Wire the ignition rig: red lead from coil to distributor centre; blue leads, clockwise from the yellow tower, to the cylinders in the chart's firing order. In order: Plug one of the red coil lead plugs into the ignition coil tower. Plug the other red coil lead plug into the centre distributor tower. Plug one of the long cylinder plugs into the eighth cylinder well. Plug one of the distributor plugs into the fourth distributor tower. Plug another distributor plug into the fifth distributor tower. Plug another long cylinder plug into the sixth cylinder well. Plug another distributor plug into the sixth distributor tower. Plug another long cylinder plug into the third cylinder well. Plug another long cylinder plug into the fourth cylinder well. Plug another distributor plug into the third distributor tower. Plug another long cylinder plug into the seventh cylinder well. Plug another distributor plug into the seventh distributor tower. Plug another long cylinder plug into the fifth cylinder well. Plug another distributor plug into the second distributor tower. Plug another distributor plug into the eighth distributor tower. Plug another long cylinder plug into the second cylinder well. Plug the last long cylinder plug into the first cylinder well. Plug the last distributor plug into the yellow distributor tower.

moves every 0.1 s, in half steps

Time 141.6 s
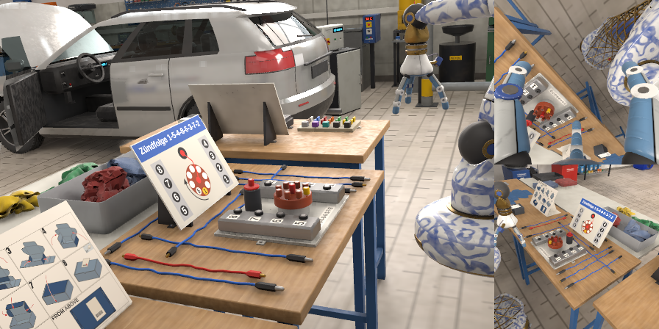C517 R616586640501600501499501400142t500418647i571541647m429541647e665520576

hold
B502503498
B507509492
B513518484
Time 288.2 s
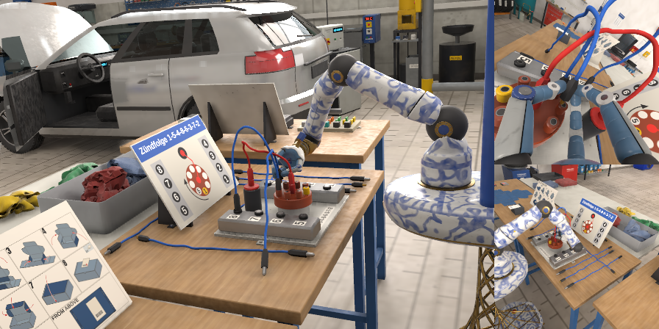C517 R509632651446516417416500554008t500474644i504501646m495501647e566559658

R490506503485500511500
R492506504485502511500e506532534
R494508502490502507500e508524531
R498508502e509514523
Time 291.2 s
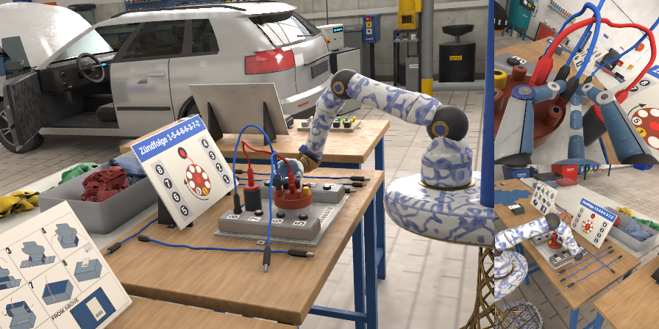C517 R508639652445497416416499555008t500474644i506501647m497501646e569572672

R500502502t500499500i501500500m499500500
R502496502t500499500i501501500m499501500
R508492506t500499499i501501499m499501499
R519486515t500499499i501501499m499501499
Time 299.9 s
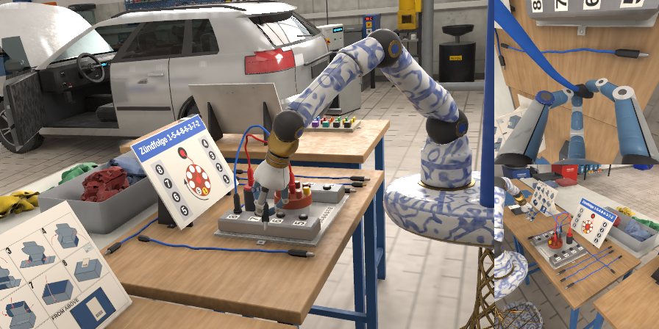C517 R493629572467591525557540428008t500495646i521512645m495504647e578537591

R520410569540476498500
R527440594542474500500
R532470610544474502500
R536498618542476504500
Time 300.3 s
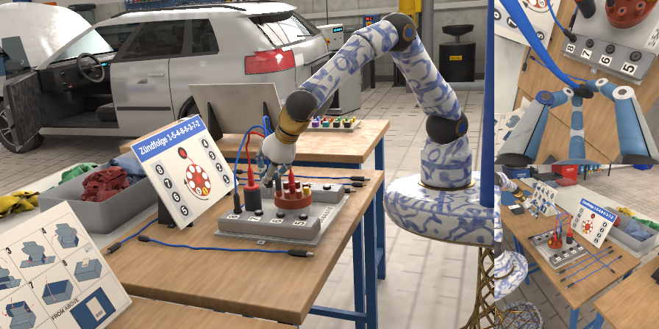C517 R498612592460579546569559458008t500495646i521512645m495504647e589528596

R536522614538478506500
R529554592532482506500
R522582565528484506500
R514588537518490503500
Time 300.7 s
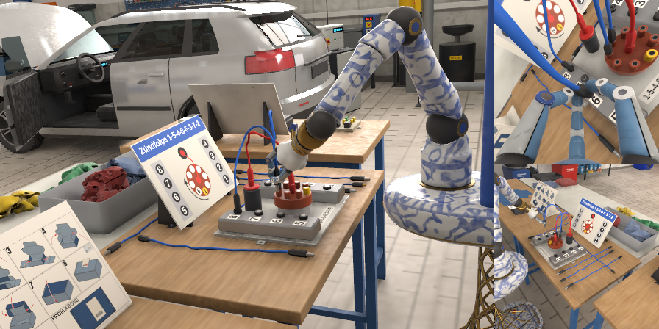C517 R504622612449565557570569484008t500495646i521512645m495504647e592526596

R507578516508496502500
R504558506
R502536504
R502516502
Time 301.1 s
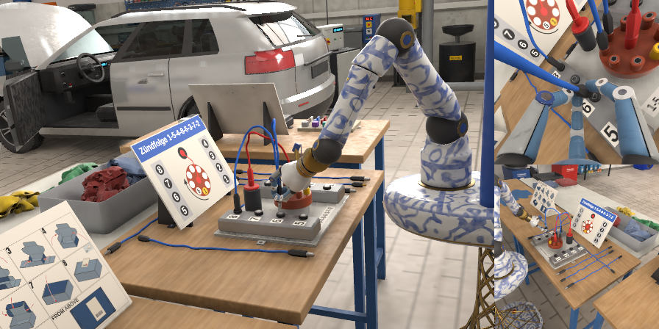C517 R505635614448562558570570488008t500495646i521512645m495504647e585532591

hold
hold
hold
R500502500498498494500
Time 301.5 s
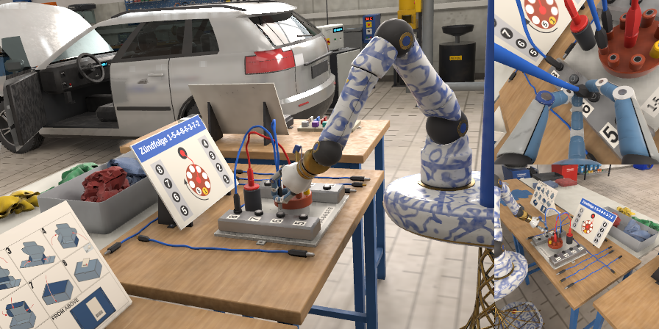C517 R505636614448563558570570488008t500495646i521512645m495504647e585532591

R498504500497498484500
R498506502497500482500
R500510502
R500510502
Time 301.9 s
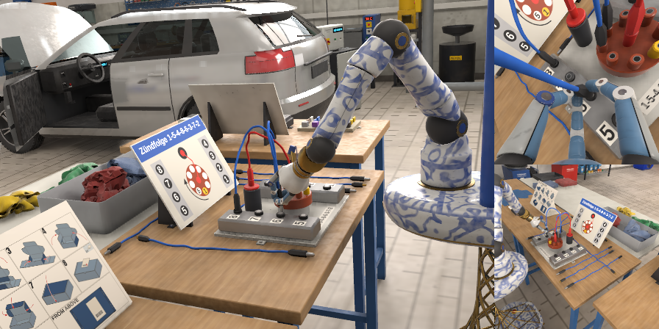C517 R505638614454568557577563487008t500495646i521512645m495504647e583532593

R502510500
R500508500
R500508500
R502510500
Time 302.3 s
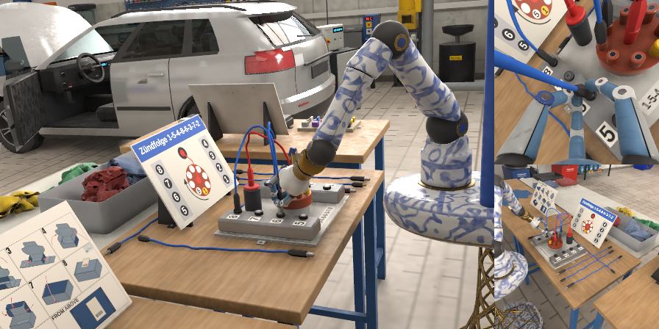C517 R505639614453568557576563487007t500495646i521511645m495504647e583533592

R502514502
R500498502i473488485
hold
hold
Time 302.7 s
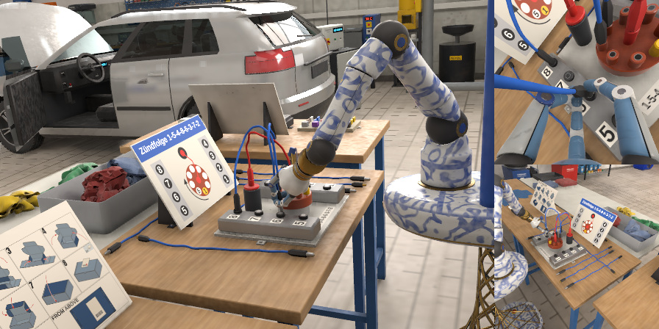C517 R505639614454568557577563487006t500496646i520509644m494504647e583533592

hold
hold
hold
hold
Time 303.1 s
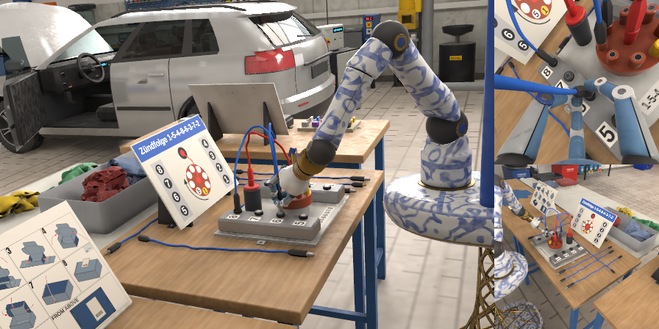C517 R505639614454568557577563487007t500495646i521509645m495504647e583533593

hold
hold
hold
hold
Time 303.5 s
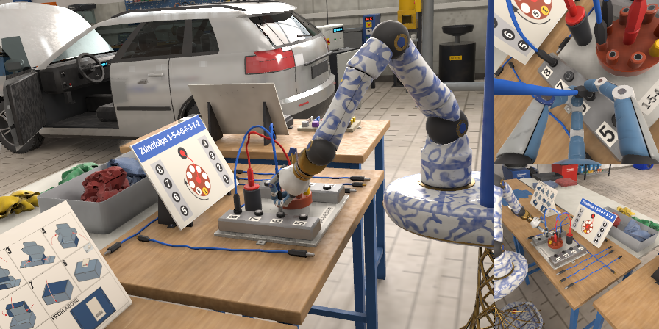C517 R505639614454568557577563487007t500495646i521509645m495504647e583533592

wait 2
R502496500
R502492502498500500500
R500494502492500504500
R500496502485500509500
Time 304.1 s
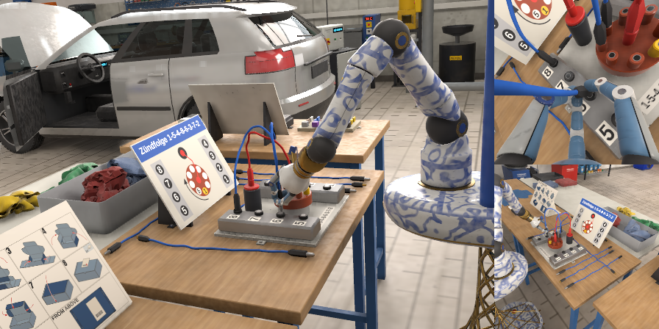C517 R505638614453569555576563485007t500495646i521509645m495504647e584532594

R502498502483500511500
R502500502486500507500
R500504500
R500508500498500502500
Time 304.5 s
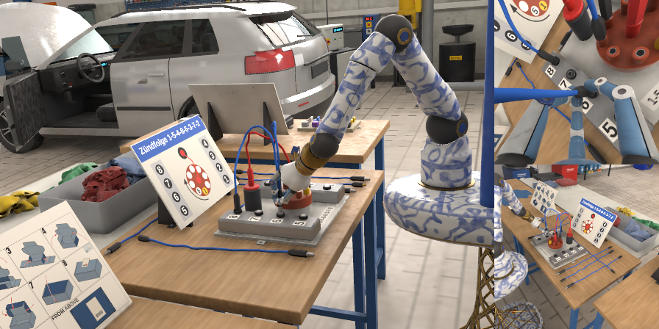C517 R505639614449571548572566479007t500495646i521509645m495504647e586530595

R500510500
R500508502
R500508502
R500506500
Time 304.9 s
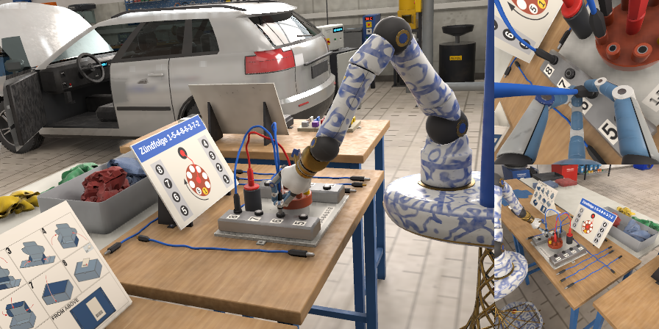C517 R505640614448571548572566479007t500495646i521510645m495504647e585531594

R500504500
hold
hold
R500504502500500498500t500524483i471487483m531481472
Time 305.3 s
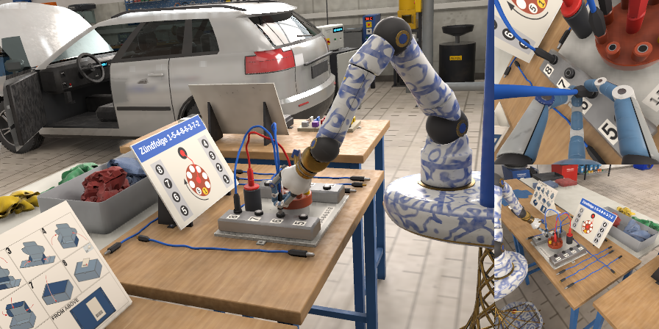C517 R505641614449571548572566479007t500495646i521509645m495504647e585531594

R498508502498500494500t500525483i470487482m532481471
R496512502498500492500
R498514502
R500514500
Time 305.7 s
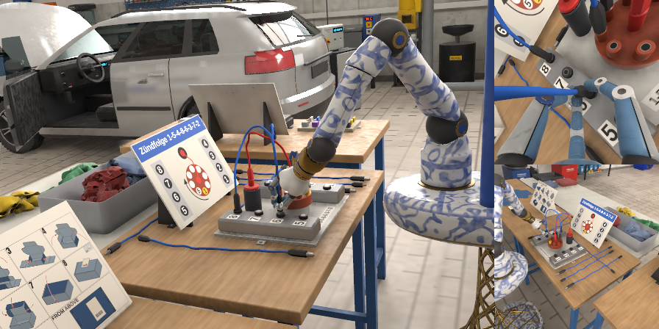C517 R505643614451573548574563479007t500495646i521509645m495503647e583532595

R502514500
R500516502t500525482
R500518502
R500520502
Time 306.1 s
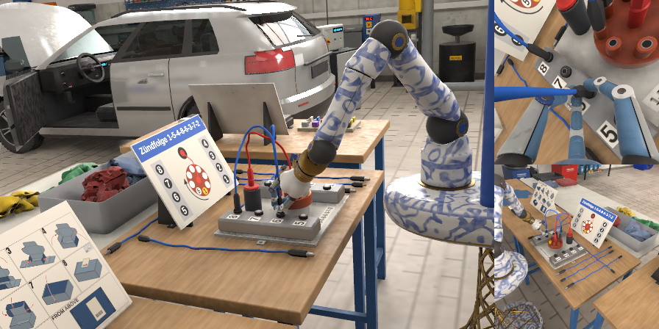C517 R505644614451573548574563479007t500495646i521508644m495503647e582533594

R500520502
R500518500
R500522500i470488483
R498522502
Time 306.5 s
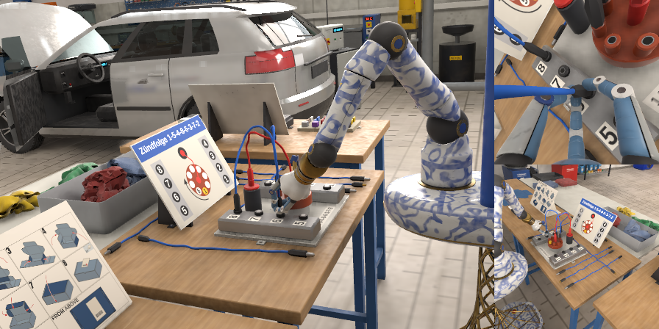C517 R505646614451573548574564479007t500493647i521505643m495501646e581534593

Ri470490484
R498518502
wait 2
R498512502t500517490i482493492m521489485
R498508502t500503498i496499499m504498498
R498504502t500499500i500500501m499500500
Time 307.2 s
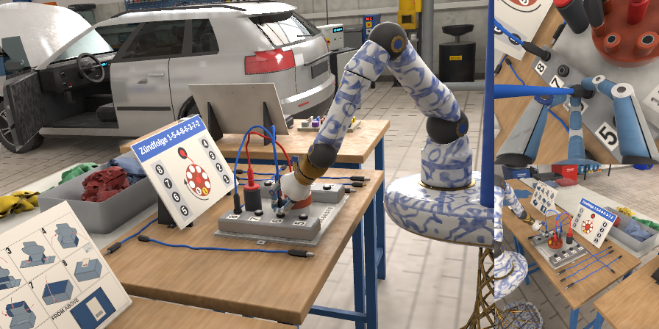C517 R505646614451573548574564479007t500493647i522504643m495501646e581534593

R498498500t500499500i501501500m499501500
R502490494t500499500i501501500m499501499
R507480486500502500500t500498499i501501499m499501499
R515464475498508498500t500490499i506507501m492505499
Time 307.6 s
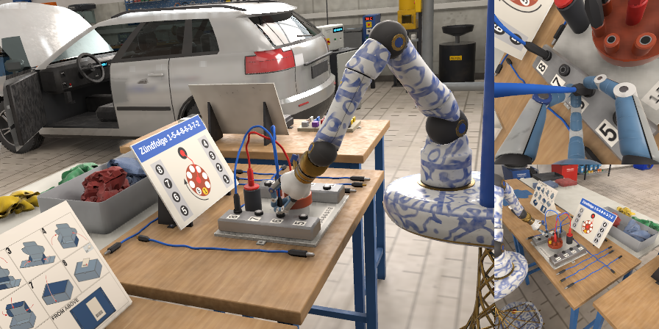C517 R506644613452573548574563478014t500490647i526506644m492503647e583532594

R522446467496516496500t500483499i513512502m485509500
R528422465492530494500t500480499i515517502m484511500
R532406470487546489500t500488500i509511502
R535394478479560485500i501505501
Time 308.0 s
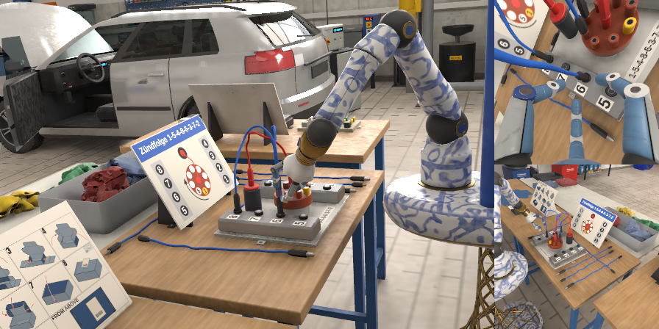C517 R512628607465578552570559459050t500471646i539521646m478513646e590526598

R537388488475568483500i496499500
R540392506471570486500t500501500i495498500
R543402526470572490500i496498500
R547418549470574494500i496498500
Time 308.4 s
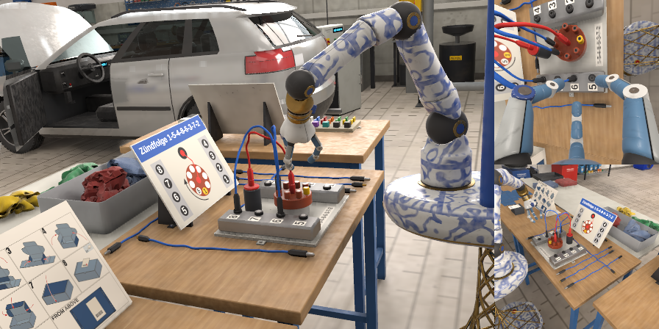C517 R520608607494589546547543423050t500470646i535520647m475515646e595522606

R549436565470574498500i496498500
R550450575472574502500i495498500
R552460579474574505500i495497500
R550468581477576509500i495497500
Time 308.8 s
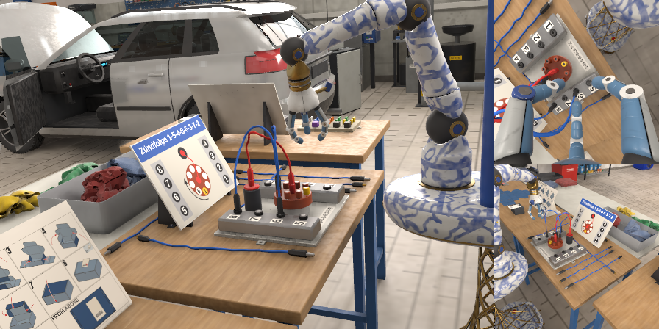C517 R533595622513597520491521403046t500471646i530517647m475515646e605518615

R550474583479576511500i496497500
R550480583483574513500i497498500
R548482581487574515500
R548486579489574515500
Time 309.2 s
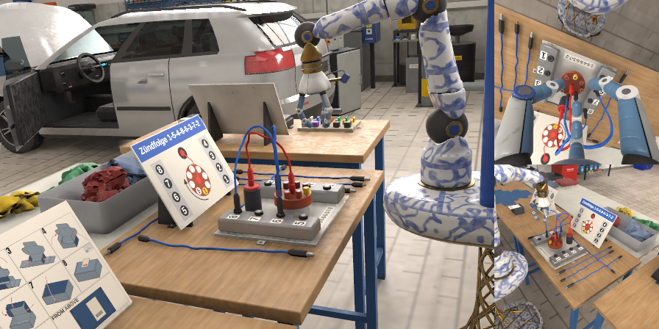C517 R544590639507600501438505422042t500471646i526515646m475515646e618515621

R548488581493574516500
R548490581497576514500
R548490579497576510500
R546492581500576506500
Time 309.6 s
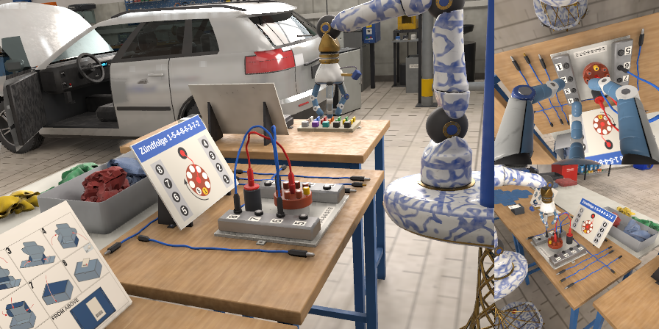C517 R553588654495600496408494461042t500471646i525515646m475515646e629514622

R546496583502576502500
R546496583502576498500
R546496583502576498500
R545496585502576498500
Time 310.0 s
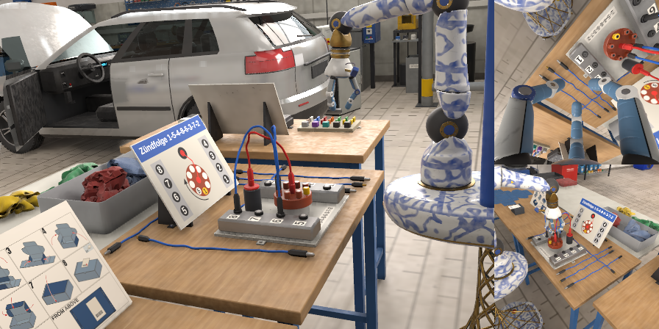C517 R564587674492600500404492525042t500471646i525515646m475515646e631514622

R547496585502576500500
R549496587502576500500
R551496589502578498500
R551496593502578498500
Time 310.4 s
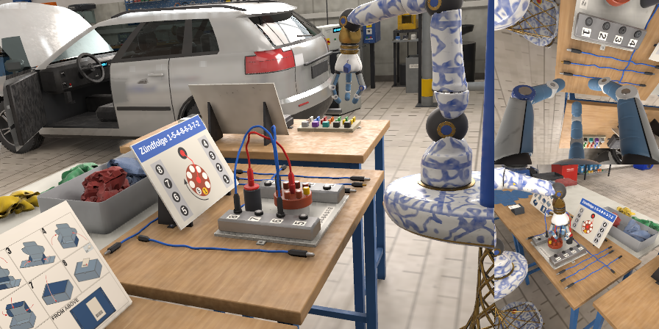C517 R576586693494600505434492574042t500471646i525515646m475515646e627514625

R553496597502576500500
R554494603502576500500
R556494607502576500500e435516549
R558494613502574498500
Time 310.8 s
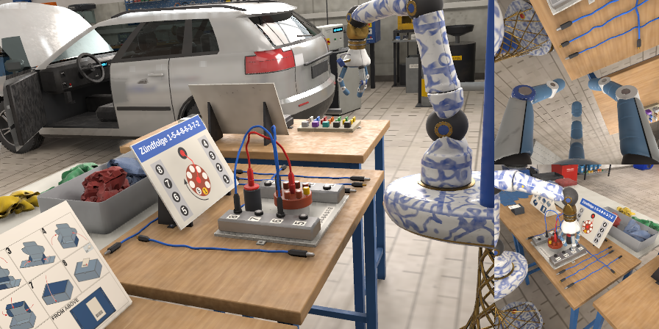C517 R588585715497600507486493599042t500471646i525515646m475515646e615516634

R560490615502570498500
R552488607502558500500
R543486592502546500500
R530492566502532498500
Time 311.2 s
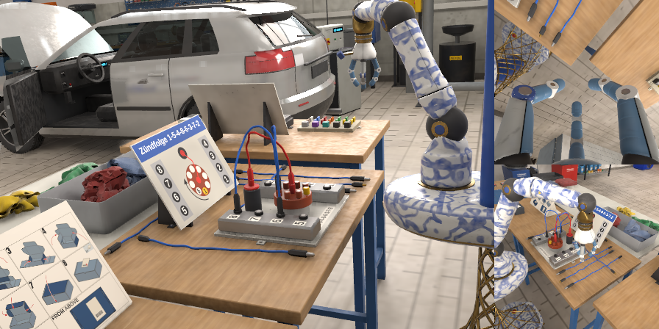C517 R600582737501600507531493595042t500471646i525515646m475515646e604525651

R520500541502518500500
R509500519502508500500
R502500506
hold
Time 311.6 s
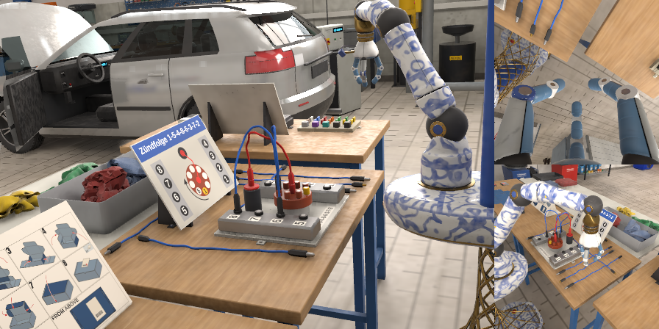C517 R603582743502600508539492592042t500471646i525515646m475515646e603528657

hold
hold
hold
B500502500
B499509500
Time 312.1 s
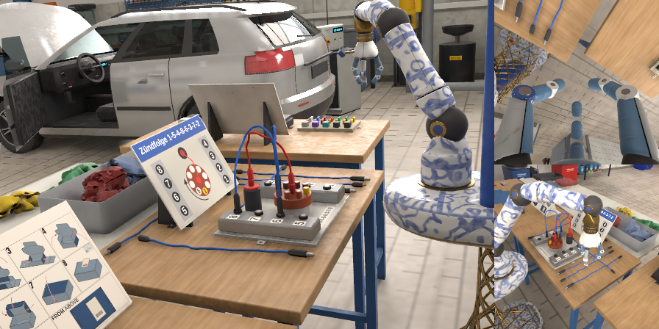C517 R603582743502600508539492592042t500471646i525515646m475515646e602528656

B498519500
B498529501
B498537501
B497542501
